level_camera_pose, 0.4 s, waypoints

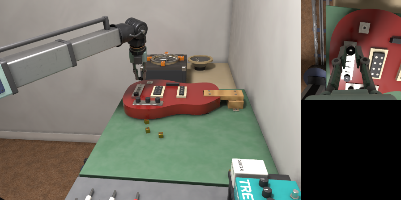R -66 415 1107, 1 96 28, 100 0 -1, 19. Base. Camera 526, -2 44 90, 100 5 0
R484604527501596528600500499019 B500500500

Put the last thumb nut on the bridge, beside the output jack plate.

R483607527501596528600500499000
